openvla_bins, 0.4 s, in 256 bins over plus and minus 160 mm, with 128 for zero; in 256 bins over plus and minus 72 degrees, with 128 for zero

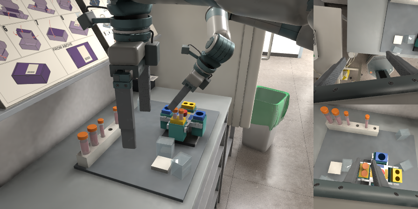R 63 -1 897, -50 65 57, 40 -42 82, 34. L -37 34 497, 3 89 45, 16 -45 88, 128. Base. Camera 1484, -2 -89 -45

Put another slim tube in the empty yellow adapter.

72 119 145 129 128 127 86 128 128 128 128 128 128 255 128 128 128
